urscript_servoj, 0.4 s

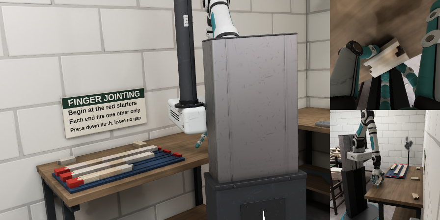R joints 10 34 135 0 11 144, 400 -58 28, 0 0 -100, -90 -45 0, 47, tips 0 -31 147, 105 -34 137, 18 26 147, -19 27 146, -106 -34 135. Torso joints 785. Base. Camera -995 413 439, 98 -16 -15, -17 -98 -7
servoj([0.1700, 0.6010, 2.3563, -0.0003, 0.1842, 2.5106])
rq_move(178)
set_thumb([0.000, -0.031, 0.147])
set_index([0.105, -0.034, 0.137])
set_middle([0.018, 0.026, 0.147])
set_ring([-0.019, 0.027, 0.146])
set_little([-0.106, -0.034, 0.135])
set_torso([0.785])
set_base([0.000, 0.000, 0.0000])

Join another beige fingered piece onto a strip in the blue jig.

servoj([0.1441, 0.4737, 2.4023, -0.0034, 0.2664, 2.4604])
rq_move(203)
set_thumb([0.000, -0.025, 0.145])
set_index([0.106, -0.035, 0.134])
set_middle([0.017, 0.022, 0.146])
set_ring([-0.018, 0.023, 0.146])
set_little([-0.107, -0.035, 0.135])
